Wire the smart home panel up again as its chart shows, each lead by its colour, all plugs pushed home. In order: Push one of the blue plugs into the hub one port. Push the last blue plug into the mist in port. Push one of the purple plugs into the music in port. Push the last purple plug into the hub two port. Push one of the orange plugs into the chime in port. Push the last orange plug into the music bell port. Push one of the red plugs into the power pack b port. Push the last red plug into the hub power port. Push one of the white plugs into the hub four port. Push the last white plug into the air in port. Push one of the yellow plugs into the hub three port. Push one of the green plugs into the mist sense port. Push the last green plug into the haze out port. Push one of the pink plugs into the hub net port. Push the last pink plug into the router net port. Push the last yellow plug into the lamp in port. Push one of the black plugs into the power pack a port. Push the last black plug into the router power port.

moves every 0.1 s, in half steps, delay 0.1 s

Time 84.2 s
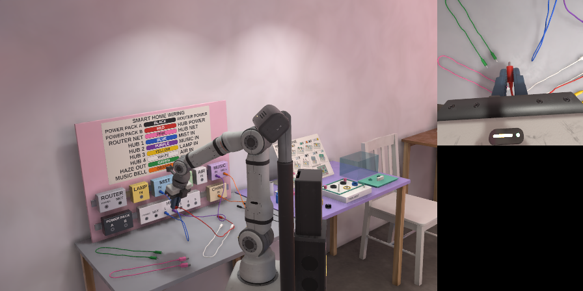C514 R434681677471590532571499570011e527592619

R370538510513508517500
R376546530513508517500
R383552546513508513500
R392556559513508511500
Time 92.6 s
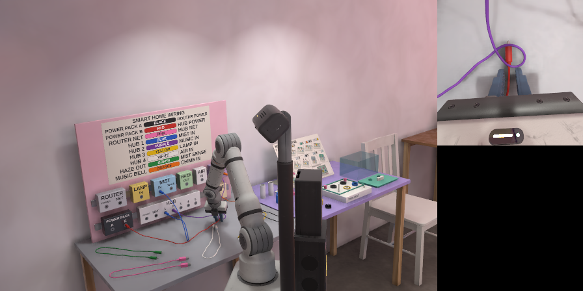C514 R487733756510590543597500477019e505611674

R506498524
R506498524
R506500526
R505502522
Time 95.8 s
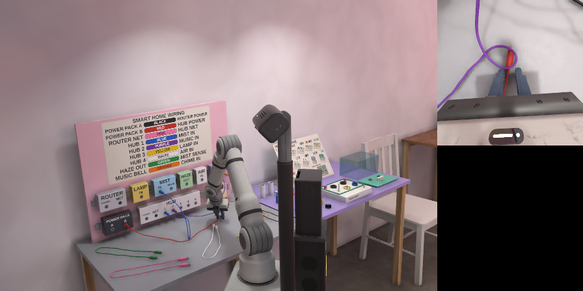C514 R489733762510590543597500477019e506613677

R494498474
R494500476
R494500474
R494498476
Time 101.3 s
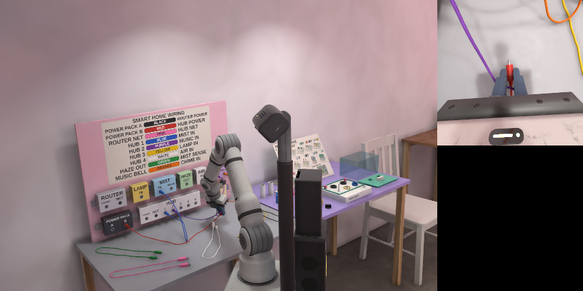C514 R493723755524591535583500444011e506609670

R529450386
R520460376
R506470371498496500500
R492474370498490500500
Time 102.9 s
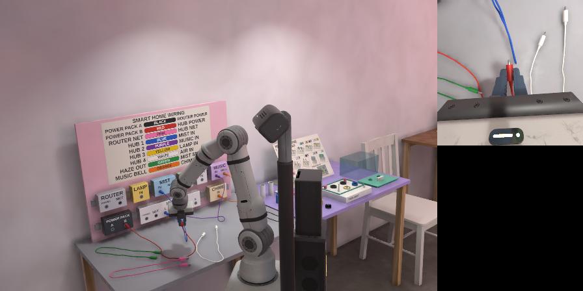C514 R439708694493591541598499519011e505595633

R382510572500460502500
R391514581500460502500
R398520591500464502500
R406524596500468502500
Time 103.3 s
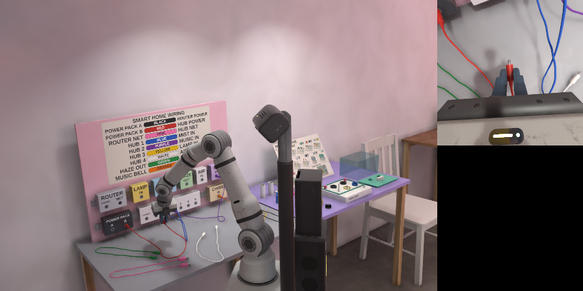C514 R417711710482591537589500545011e490603645

R418532597502472502500
R430538593502476502500
R448536569
R467530546500494502500
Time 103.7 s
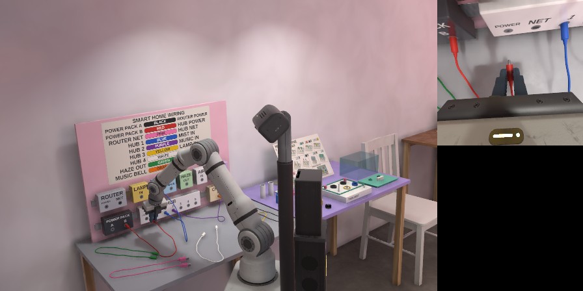C514 R402717728476591534581500558011e478614659

R485516521
hold
R500500502
hold
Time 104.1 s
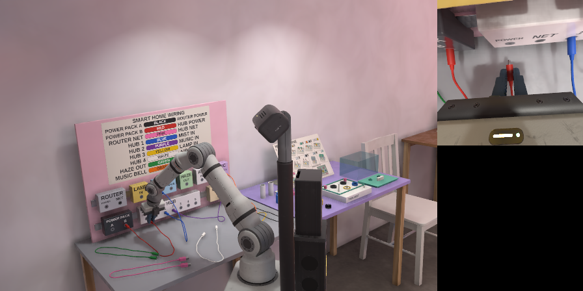C514 R401719731475591534581500559011e476617661

hold
hold
R495500510
R489502521502500500500
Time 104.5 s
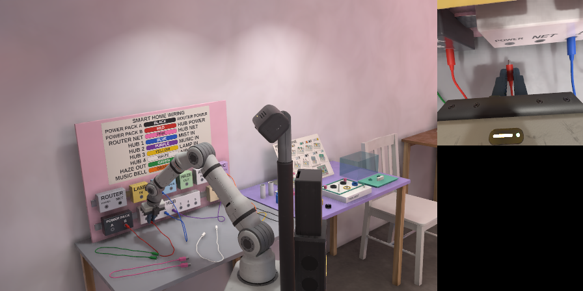C514 R400720732475591534581500559011e476617662

R486504527
R486502525
R489500519
R491500513
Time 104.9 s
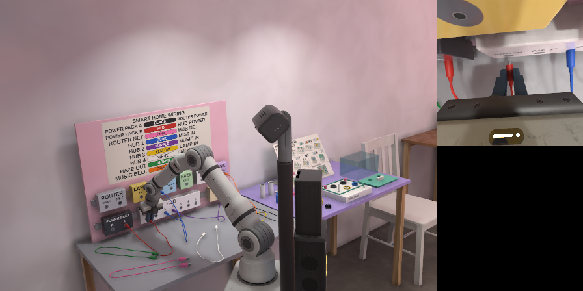C514 R397720737475590535581500559011e474620665

R493500510
R493500510
R491500513
R489500515
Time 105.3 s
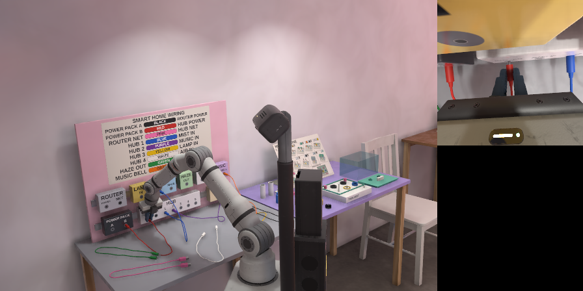C514 R396720738475591534581500559011e473622666

R487500517
R487500519
hold
R491500511
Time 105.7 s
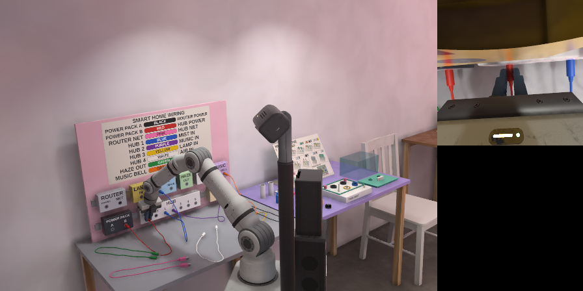C514 R396720739476591533581500559011e472623667

R496500504
R500500500
R500500498
hold
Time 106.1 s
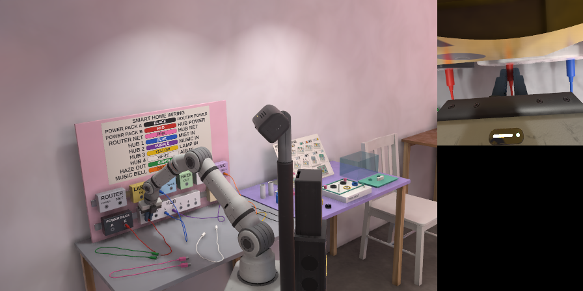C514 R396720739475590535581500559011e472622666

hold
R500500498500500500515
hold
hold
hold
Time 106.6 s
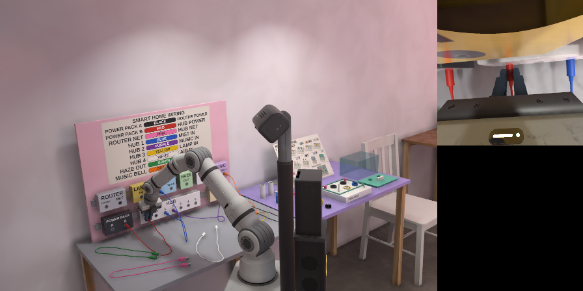C514 R395720739475590535581500559020e472622666

hold
hold
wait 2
R509480491500502500500
R523458481500506500500
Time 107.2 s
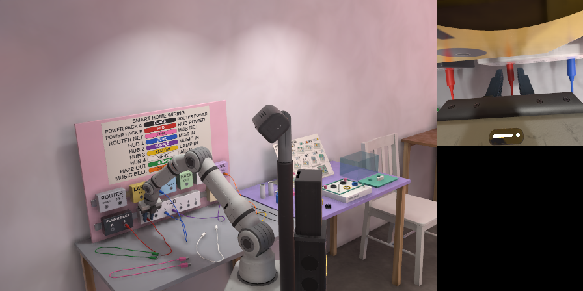C514 R396719739475590535581500559026e473621665

R546434465502520502500
R565424454502532502500
R583426449502542502500
R595436450504550502500
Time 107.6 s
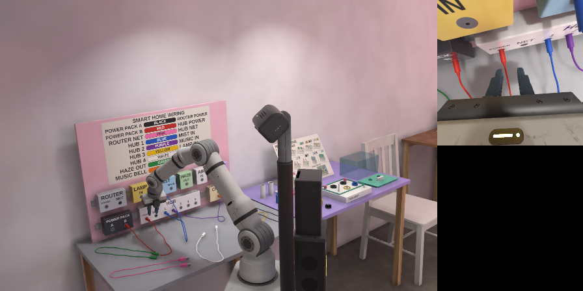C514 R408705730481589541591500541026e484609655

R605450451504556500500
R611462451504558500500
R617478454504558500500
R622494460504558498500
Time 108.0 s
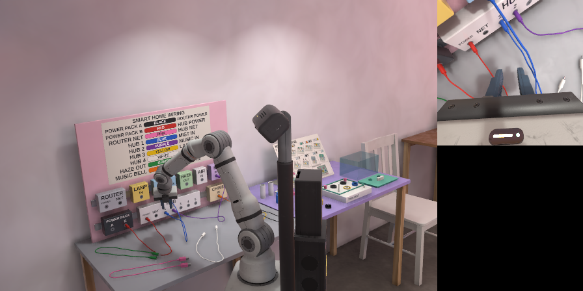C514 R431697720498588548600501502026e496600643

R622514468504554498500
R621534476504546498500
R611556485502532498500
R596574492500518498500
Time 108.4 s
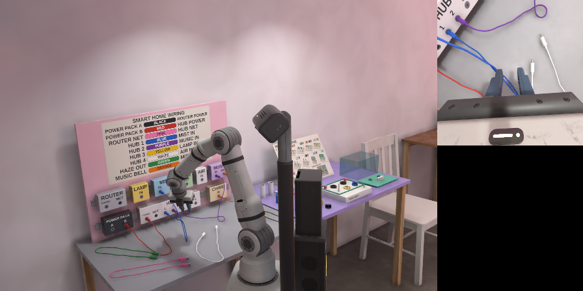C514 R455703714514587548596501471026e504597639

R574588497
R554592501
R530578502
R514554501
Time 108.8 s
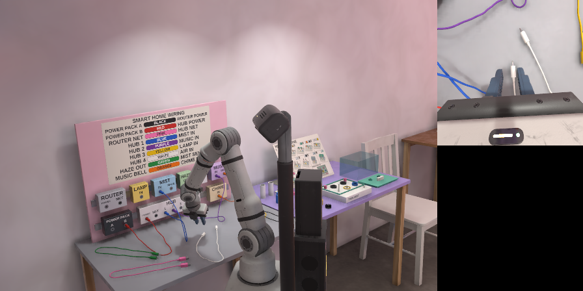C514 R467721714516587547595500468026e501599645

R504526500
hold
hold
hold
hold
